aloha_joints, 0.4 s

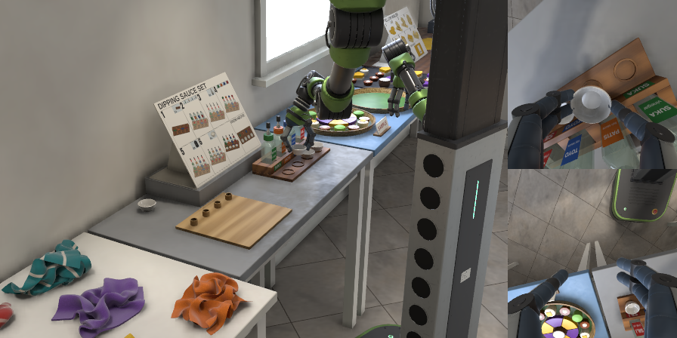R joints 21 -5 129 -34 -99 -134, 386 -404 195, 0 0 -100, -17 98 0, 70, tips 0 -44 146, 12 43 146, -12 43 147. L joints -37 35 54 -37 -101 -75, 574 -72 83, -1 -2 -100, 32 95 -2, 48, tips 0 32 144, 12 -32 146, -12 -33 146. Torso joints 693. Base. Camera -1006 1485 968, 70 -59 -40, -65 -76 -1
[-0.643, 0.615, 0.946, -0.645, -1.762, -1.312, 0.38, 0.000, 0.032, 0.144, 0.012, -0.032, 0.146, -0.012, -0.033, 0.146, 0.364, -0.083, 2.253, -0.595, -1.723, -2.337, 0.55, 0.000, -0.044, 0.146, 0.012, 0.043, 0.146, -0.012, 0.043, 0.147, 0.693, 0.000, 0.000, 0.000]

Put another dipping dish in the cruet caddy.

[-0.647, 0.633, 0.887, -0.637, -1.723, -1.284, 0.26, 0.000, 0.006, 0.136, 0.012, -0.011, 0.141, -0.012, -0.010, 0.140, 0.365, -0.083, 2.253, -0.594, -1.724, -2.338, 0.55, 0.000, -0.044, 0.146, 0.012, 0.043, 0.146, -0.012, 0.043, 0.147, 0.693, 0.000, 0.000, 0.000]
